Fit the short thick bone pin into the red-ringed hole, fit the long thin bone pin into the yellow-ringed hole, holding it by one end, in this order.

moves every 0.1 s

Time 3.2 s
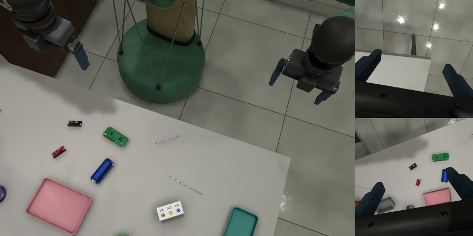C569 R436653346500600500590500457110e333616416 L578674334500600500590500457110e655673417

R499499502 L499498501500500500460
L492500500500502500460
L481502498500505500460e494498483
R500498501 L468505495500507499460e490497472
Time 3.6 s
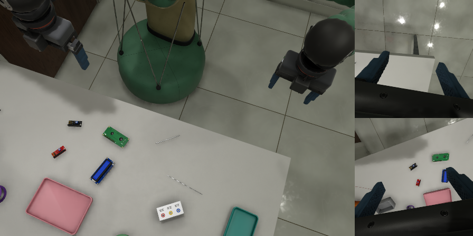C569 R436653346500600500590500457110e332617416 L573675334500600500588500453074e654673415

Re505503494 L457508492500509499460e487493464
L451510491501510498500e483486460
R499499502 L450510491501511497500e481478459
R499499502 L449511492502510495500e479471456
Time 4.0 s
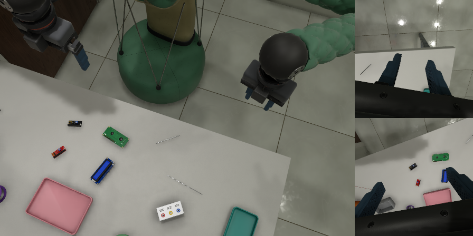C569 R436653346500600501590500457110e333617416 L553680329505600502580497441044e648668399

Re503501496 L451510492503509494500e475462456
L452510492503509493500e471453457
L448512490504510490500
R500498502 L443514489506511487500e450427444
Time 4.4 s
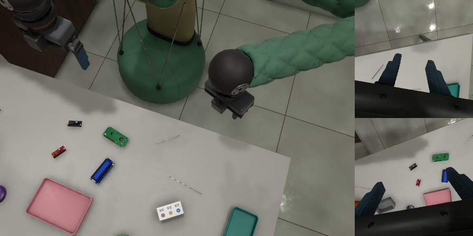C569 R436653346500600500590500457110e332617416 L533685325517598506572492431044e637651382

L448513490506510487500e446435449
R499499502 L456513492506508488500
L460513493507508487500
R501498502 L461513494508508486500
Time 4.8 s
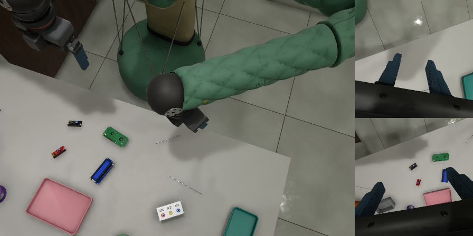C569 R436653346500600500590500457110e333616416 L515691321537592513560487421044e614628363

L463513494508507486500e431459462
L466513494508507487500e428461467
R499498502 L468513495509507486500e422461471
L471514496510507486500e418464475
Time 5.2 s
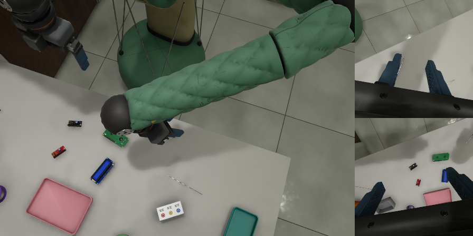C569 R436653346500600501590500457110e333616416 L501698318556580519549486414044e586611350

L473515495510506486500e420476477
R500498502 L476516495510506487500
L479519496511507488500
L484520498511507489500
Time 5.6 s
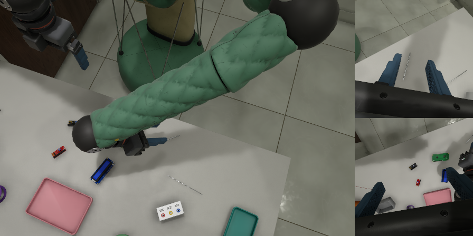C569 R436653346500600501590500457110e333616415 L491706316572565525539492408044e558605342

L489520499509506492500
L494518501507505495500
R500498502 L499512501505503498500
L501506502503502500500
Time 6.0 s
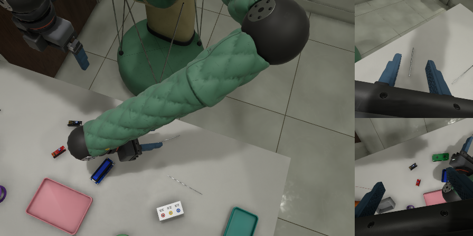C569 R436653346500600500590500457110e333616416 L489713316578557526533499405044e547610337

hold
L500499501
R499499501
L499499501
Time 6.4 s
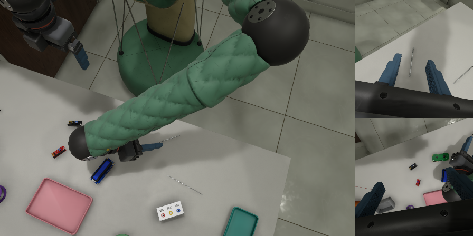C569 R436653346500600500590500457110e333616416 L490713316578557526532500405044e547611337

hold
hold
L499497502
L499496503
hold
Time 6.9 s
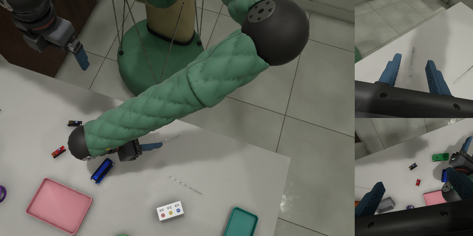C569 R436653346500600500590500457110e333616415 L489713316578557526532500405044e547610337

hold
L500499501
L500500501500500500481
L501506501500499500500
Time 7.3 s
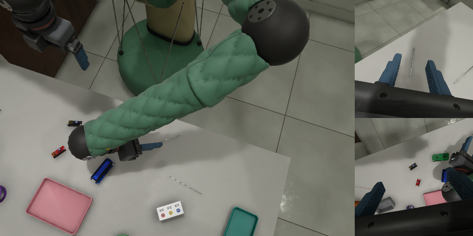C569 R436653346500600500590500457110e333616415 L489713316578557526532500405034e547611337

L502513501
L503517501500498500500
L502516500e493518491
L501511501
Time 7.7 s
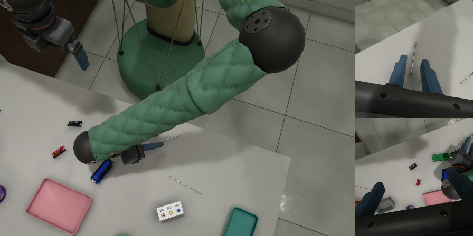C569 R436653345500600500590500457110e333616415 L490721316577557528534500406025e546614335

L500506501
hold
hold
hold
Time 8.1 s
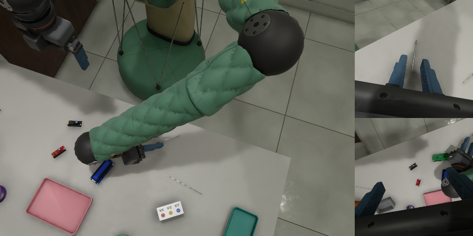C569 R436653346500600500590500457110e333616416 L490722316577557528534500406025e546616334

L500499501500499500500
hold
hold
L500500502
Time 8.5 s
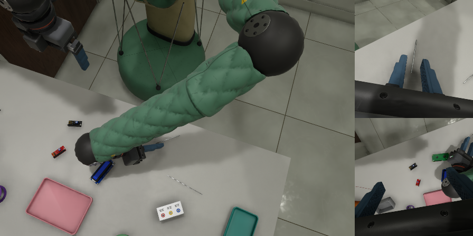C569 R436653345500600500590500457110e333616415 L491722316577557529535500406025e546616334

L500502502
L500504501
L500504501
L500504501
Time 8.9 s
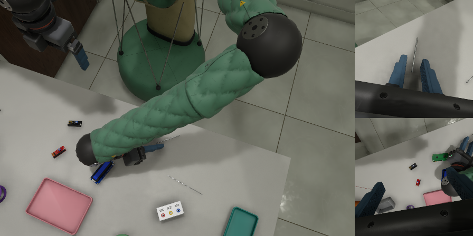C569 R436653346500600500590500457110e333616415 L491724316577557529535500406025e546617334

L500504502
L500498501
hold
hold
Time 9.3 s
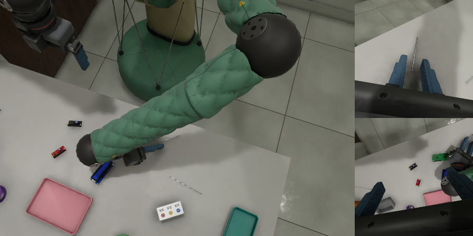C569 R436653345500600501590500457110e333616415 L491724316577557529535500406025e545617334

hold
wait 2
L499498502500500500475
hold
L499499501
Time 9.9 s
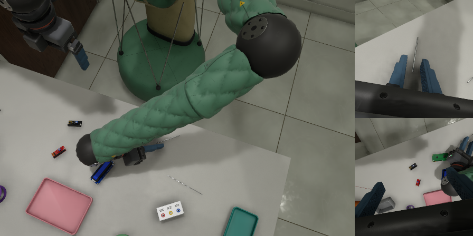C569 R436653346500600500590500457110e333616415 L491724316577557529535500406015e545617334

hold
L500499501
hold
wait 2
L500491501498500504500
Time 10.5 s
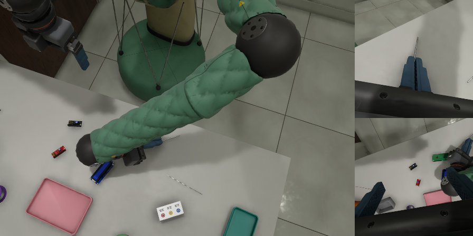C569 R436653346500600500590500457110e333616415 L491724316577558529535500406001e545617334

L500482499496500508500
L501472496495500513500
L500467492494501516500
L500467487493501517500
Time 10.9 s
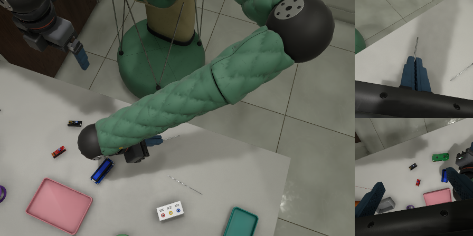C569 R436653346500600500590500457110e333616415 L491713313564574523534500406001e558611339

L499470482493500517500e534499511
L499474478494500517500
L499476474494500517500
L499477471493500518500
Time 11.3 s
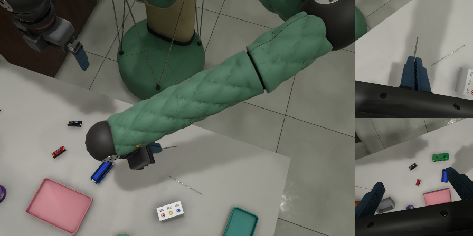C569 R436653345500600501590500457110e333616416 L490703303543589516534500406001e573610345

L499479471493500518500
L500482470493501517500
L500484468494501517500
L500487466494500518500e520519502
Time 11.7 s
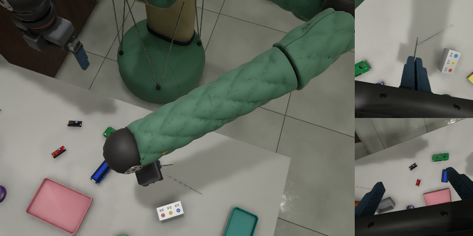C569 R436653346500600500590500457110e333616416 L490696289519598507534500406001e585613349

L501490467493500518500e519519502
L502492467493500518500e514510504
L502493468493500518500e512507504
L502496471493501517500
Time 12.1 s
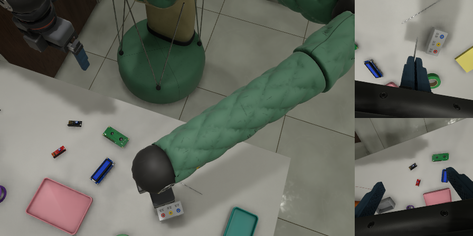C569 R436653346500600500590500457110e333616416 L491693275493600498534500406001e594618352

L503499473493501518500
L504502476493500518500e516520503
L505504479493500518500e514515504
L505505484493500518500e516518505
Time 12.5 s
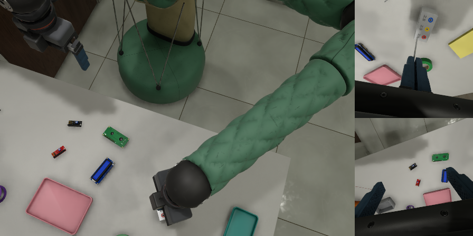C569 R436653345500600500590500457110e333616416 L493695264468594489533500405001e603624355

L506506488494500517500e517519506
L506507493495500515500e515516506
L505506496495500512500e512514505
L504504500496500509500e508510503
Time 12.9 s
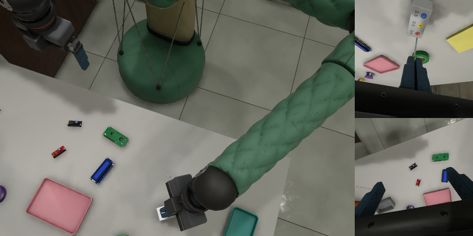C569 R436653346500600500590500457110e333616416 L496699261450585482533500406001e611631359

L503502502498500506500e502505500
L501500502499500503500
L500501502499500502500e495498496
hold
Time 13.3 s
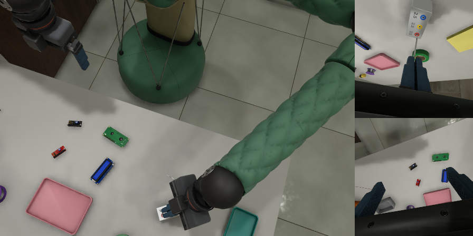C569 R436653346500600500590500457110e333616416 L496700261446582481533500405001e614631361

hold
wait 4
L499497502
hold
hold
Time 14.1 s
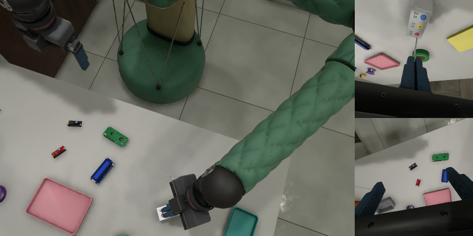C569 R436653346500600500590500457110e333616416 L496699261446582481533500405001e614631361

hold
L500499502
L500501502
L500503502
L499503502
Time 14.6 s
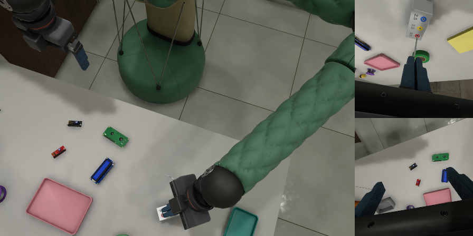C569 R436653346500600500590500457110e333616416 L496701262446582481533500406001e614631361

L498503501
L498503501
L500503501
L500503502
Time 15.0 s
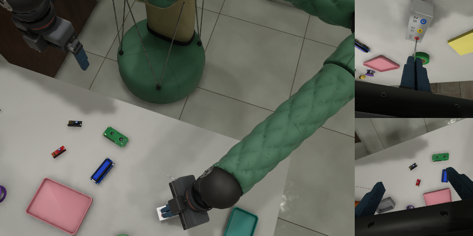C569 R436653346500600500590500457110e333616416 L496703261446582481533500406001e613631361

L500504502
L500504502
L500504501
L500504501
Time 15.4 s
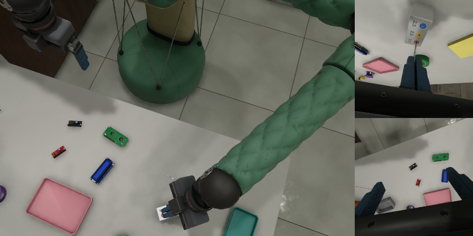C569 R436653346500600500590500457110e333616416 L496705261446582481533500406001e613632360

L500504501
L500503502
L500503502
L499504502
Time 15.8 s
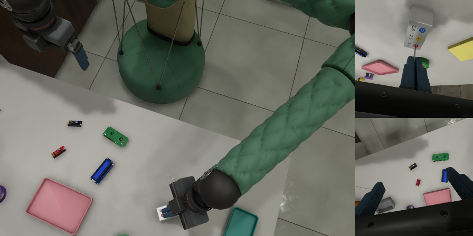C569 R436653346500600500590500457110e333616416 L496708261446582481533500406001e613633360

L499504501
L500504501
L500502501
L500498502
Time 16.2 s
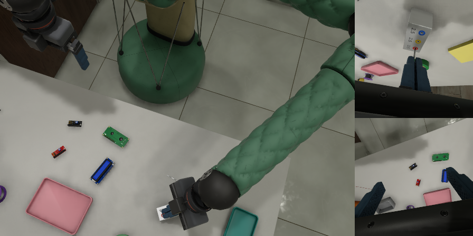C569 R436653346500600500590500457110e333616416 L496709261446582481533500405001e613633360

hold
hold
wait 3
L500498501500500500524
hold
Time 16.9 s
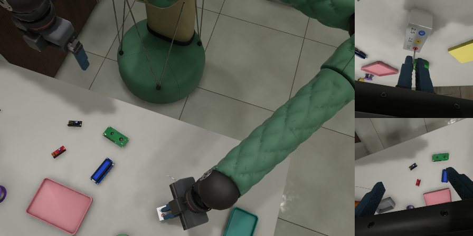C569 R436653346500600500590500457110e333616416 L496709261446582481533500405018e613633360

hold
L499498502
hold
hold
hold
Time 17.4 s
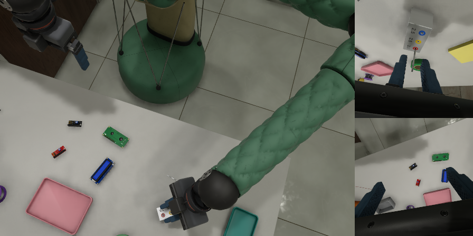C569 R436653346500600500590500457110e333616416 L496709261446582481533500405025e613633360

L502494502501502496500
L504489503503504492500
L504486505504507488500
L504485507504508485500
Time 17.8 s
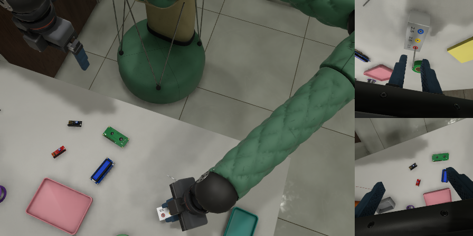C569 R436653346500600500590500457110e333616416 L497706262453587487527500404025e609629358

L504486509504508483500
L505489510503508483500
L504491511503509483500
L503494512503509483500
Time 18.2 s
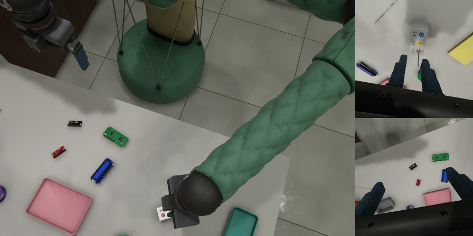C569 R436653346500600500590500457110e333616416 L499702265474596496515500401025e601620356

L502496513502508482500
L501497514501508482500
L500499515501508482500
L500502515501509483500
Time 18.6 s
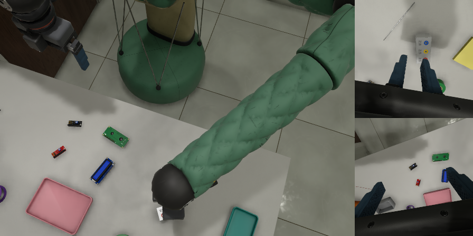C569 R436653346500600500590500457110e333616416 L500702271499600500503500400025e591610353

L500504515500509483500
L499505515499509483500
L498506515499508483500
L498507515499508483500
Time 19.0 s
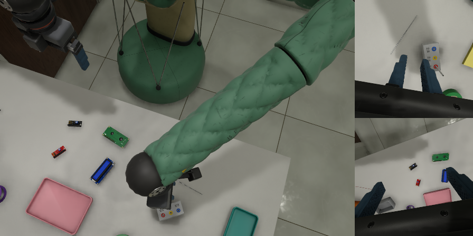C569 R436653346500600500590500457110e333616416 L500705276523597498490500400025e580603351

L498508515498508482500
L498509515497509482500e468499487
L498510514496509483500e476510484
L499511513496508484500e479515483
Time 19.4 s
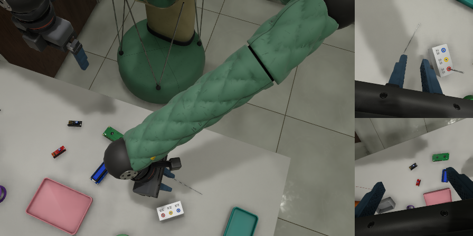C569 R436653346500600500590500457110e333616415 L499709282546588489478500402025e569601348

L499512512496508484500e477516483
L499512511495508483500e477519482
L498512510494509483500e476519482
L498511509494509484500e470512485
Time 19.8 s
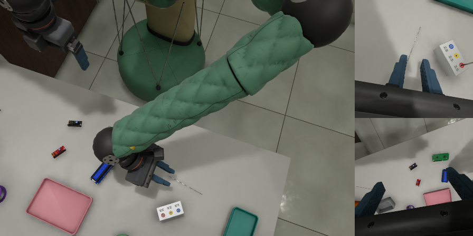C569 R436653345500600500590500457110e333616416 L498715286563574477466500406025e562606342

L499511507494508484500e465507487
L499510506493508484500e468512486
L500509504494507487500e479520486
L501507502495506490500e484517489
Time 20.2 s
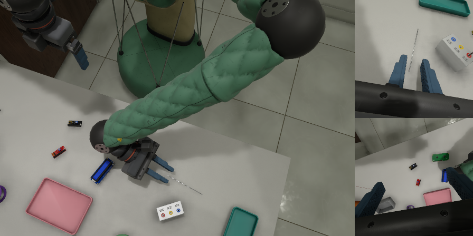C569 R436653346500600500590500457110e333616415 L498720288574557463455500411025e553609338

L501504501497504493500
L500501502498502496500
hold
hold
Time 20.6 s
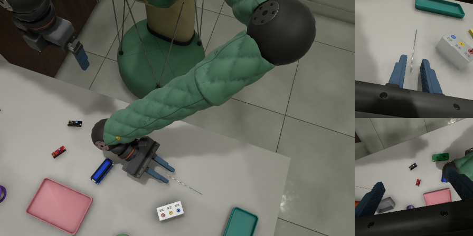C569 R436653346500600500590500457110e333616415 L498722288576550458452500412025e549611337

hold
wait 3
L500499501
hold
hold
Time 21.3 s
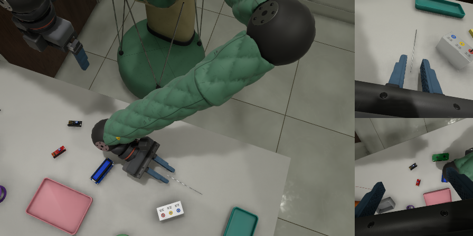C569 R436653346500600500590500457110e333616415 L499722288576550459452500412025e549611337

L500498501
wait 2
L501500501
L503501501499499500500
L504503501499498500500
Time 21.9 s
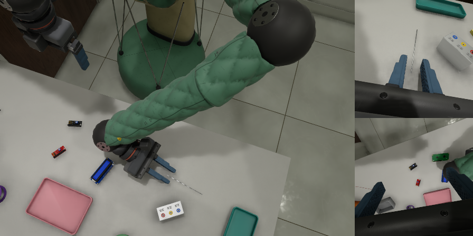C569 R436653346500600500590500457110e333616415 L500723288576550459453500412025e550611337

L502503501
L500504501
L499504501
L500498501
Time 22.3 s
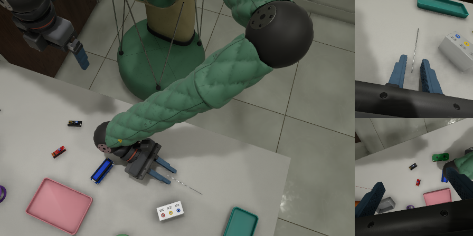C569 R436653346500600500590500457110e333616415 L500724288577549460454500411025e549612336

hold
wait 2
L499498502
hold
L499498501500500500475
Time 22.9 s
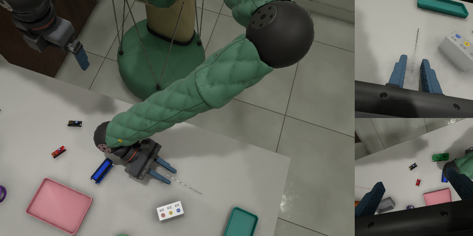C569 R436653346500600500590500457110e333616415 L500724288577550460453500411025e549612336

hold
hold
hold
hold
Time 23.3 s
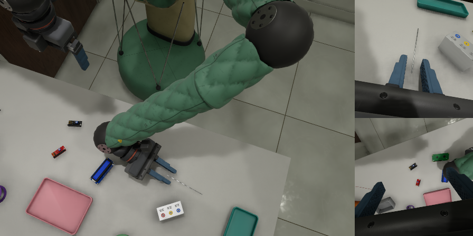C569 R436653346500600500590500457110e333616415 L500724288577550460454500411015e549612336

hold
hold
hold
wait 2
L500488501502500504500
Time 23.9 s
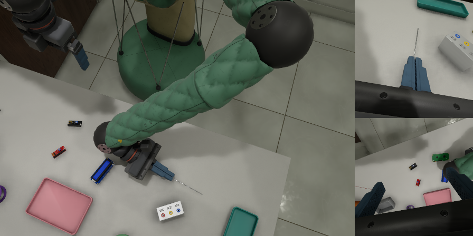C569 R436653346500600500590500457110e333616415 L500724288577550460453500411000e549612336

L500478501504500508500
L500467500506500512500
L500463498508500515500
L499461495509500517500e540497514
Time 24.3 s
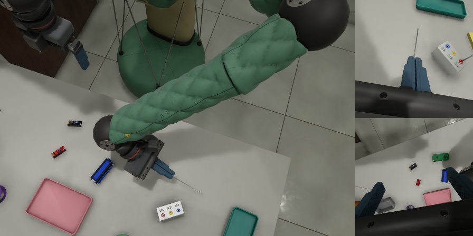C569 R436653346500600500590500457110e333616415 L500711287565567466453500412000e563607342

L498463494509500517500e538502513
L497467493508500516500e532505510
L497469492508501516500
L497472491509501516500
